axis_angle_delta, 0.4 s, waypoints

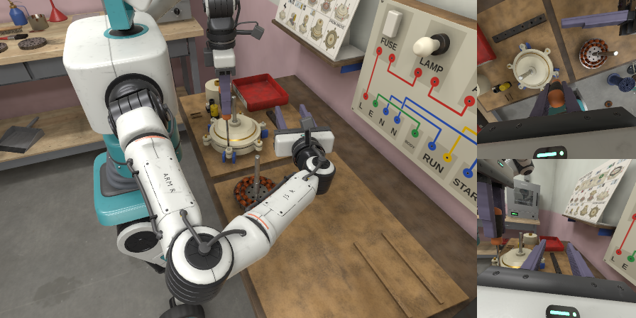R 425 -175 209, 28 96 -6, 96 -28 1, 55. L 272 -94 215, 0 0 -100, -23 -97 0, 29. Base. Camera 68 -761 649, 25 70 -67, 94 -35 -2

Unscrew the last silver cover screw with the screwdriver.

right position: 0.0 0.0 0.0
left position: 0.0 -0.1 -0.1; rotation: 0.01 0.00 -1.00 49.6; gripper: 0.0
base: 0.0 0.0 0.0
